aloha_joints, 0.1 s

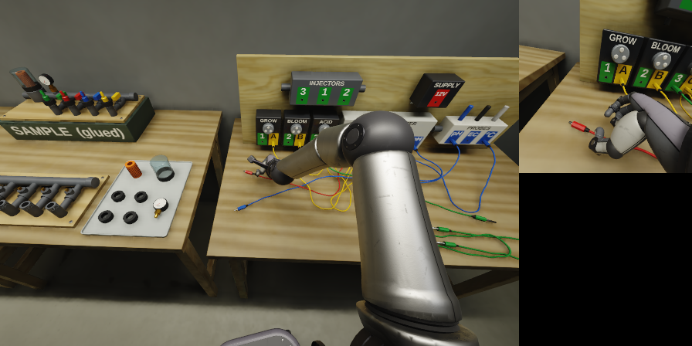R joints 118 16 16 92 16 24 16, 639 -124 47, 37 50 -79, 80 -60 0, 13, tips 14 21 90, 14 58 92, 5 36 62, -8 34 55. Torso joints 711. Base. Head -12 48. Camera 128 -18 603, 66 -14 -74, -21 -98 0
[2.063, 0.283, 0.271, 1.601, 0.277, 0.417, 0.273, 0.16, 0.014, 0.021, 0.090, 0.014, 0.058, 0.092, 0.005, 0.036, 0.062, -0.008, 0.034, 0.055, 0.711, 0.000, 0.000, 0.000, -0.209, 0.836]

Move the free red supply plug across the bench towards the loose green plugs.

[1.961, 0.229, 0.304, 1.466, 0.259, 0.373, 0.265, 0.17, 0.014, 0.021, 0.090, 0.014, 0.058, 0.092, 0.005, 0.036, 0.062, -0.008, 0.034, 0.055, 0.711, 0.000, 0.000, 0.000, -0.208, 0.836]
